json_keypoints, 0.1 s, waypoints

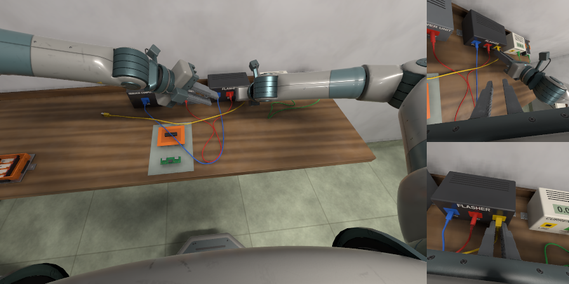R 717 -201 47, 70 1 -72, 1 -100 0, 13. L 573 -44 177, 32 -69 -65, 1 -68 73, 24. Base. Camera 128 -8 566, 57 -6 -82, -10 -100 0
{"right": {"points": [633.3, -202.7, 132.9, 716.6, -184.6, 46.9, 717.1, -217.7, 46.7]}, "left": {"points": [534.8, 39.0, 254.5, 572.9, -59.1, 192.8, 572.5, -29.3, 160.8]}, "base": [0.0, 0.0, 0.000]}

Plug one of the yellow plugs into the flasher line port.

{"right": {"points": [631.5, -202.8, 131.8, 715.6, -178.6, 46.7, 716.4, -223.7, 46.5]}, "left": {"points": [535.8, 39.0, 253.9, 573.5, -59.2, 192.1, 573.3, -29.4, 160.1]}, "base": [-0.2, 0.0, 0.000]}
